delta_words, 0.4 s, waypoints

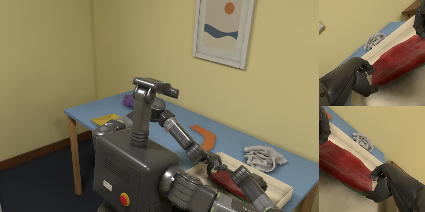R 441 881 1091, 16 97 16, 70 -23 68, 37, tips 15 21 125, 21 73 125, 4 73 125, -12 73 121, -28 75 109. L 298 881 1239, 16 97 16, -70 23 -68, 37, tips 15 -21 124, 21 -73 125, 4 -73 125, -12 -73 122, -28 -75 109. Base. Camera 1721, 1 40 92, 100 -3 0

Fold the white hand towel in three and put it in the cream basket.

R left 2 up 67 near 2 tipnear 4 tipleft 4 open 1t500500500i500500501m500500500r500500500l500500500 L left 9 up 63 away 6 tipnear 4 tipleft 4 open 1t500500500i500500500m500500500r500500500l499501501 B500500500
